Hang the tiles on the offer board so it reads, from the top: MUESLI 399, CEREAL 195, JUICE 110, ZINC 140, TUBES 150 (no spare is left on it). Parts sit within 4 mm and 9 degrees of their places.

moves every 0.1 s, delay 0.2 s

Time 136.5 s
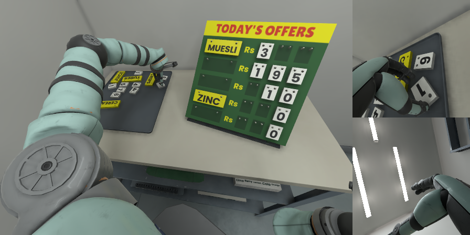C549 R558541255474412539573456448081t513490603i518589604m503590605e560626190 L466611418500600500545501411051t512492605i518429606m503429605e440534340 E539542

L500506499
L500505499
L500503498
L500501498
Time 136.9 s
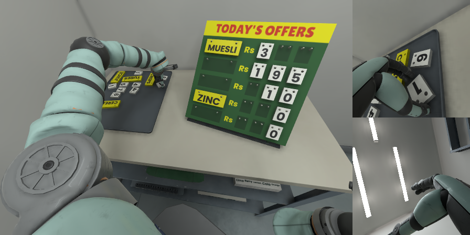C549 R558541255474412539573456448081t513490603i518589604m503590605e560626190 L466615418499600500546501411056t512495605i518426605m503426605e441536340 E539542

hold
hold
L500499499t500497500i500502500m500503500
Lt500495500i500505500m500505500
Lt500495500
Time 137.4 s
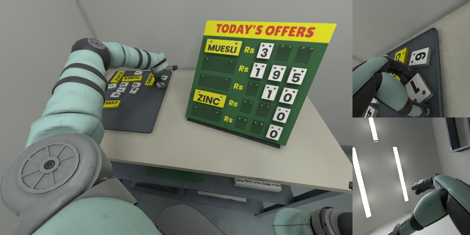C549 R558541255474412539573456448081t513490603i518589604m503590605e560626190 L466616418499600500545501411057t512495605i518426605m503426605e441536340 E539542

Lt500495500i500505500m500505500
L500496498t500496500i500505500m500505500
L500493498t500496500i500505500m500505500
L500489499t500501500i499500500m500501500
